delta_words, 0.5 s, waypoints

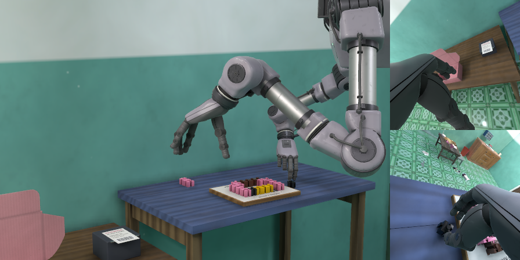R 361 562 2161, 0 100 0, -1 0 -100, 35, tips 15 22 124, 23 72 125, 5 72 125, -11 40 66, -27 38 59. L 20 301 1395, -2 100 -2, 88 1 -48, 96, tips 15 12 123, 26 -105 124, 5 -106 125, -16 -106 122, -40 -102 103. Base. Camera 611, 0 18 98, 100 1 0

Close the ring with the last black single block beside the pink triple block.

R left 1 down 18 near 1 cw 1t500500500i500500500r500500499l500500499 L right 0
